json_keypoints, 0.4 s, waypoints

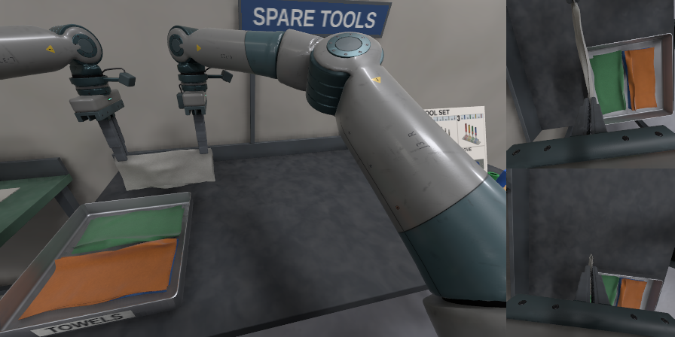R 674 27 204, -1 0 -100, -100 2 1, 4. L 677 250 202, 0 -1 -100, -100 2 0, 4. Base. Head -11 32. Camera 144 -17 450, 83 -17 -53, -20 -98 0
{"right": {"points": [675.0, 26.2, 323.5, 685.7, 26.4, 203.4, 661.9, 27.0, 203.6]}, "left": {"points": [676.6, 251.1, 321.9, 664.7, 250.2, 201.9, 688.5, 249.7, 201.9]}, "base": [0.0, 0.0, 0.000], "head": [-0.201, 0.550]}

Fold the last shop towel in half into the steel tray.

{"right": {"points": [668.2, 112.3, 320.6, 680.1, 113.1, 200.6, 654.5, 113.3, 200.7]}, "left": {"points": [668.3, 338.0, 318.6, 655.1, 337.6, 198.7, 680.6, 337.3, 198.6]}, "base": [0.0, -0.1, 0.000]}
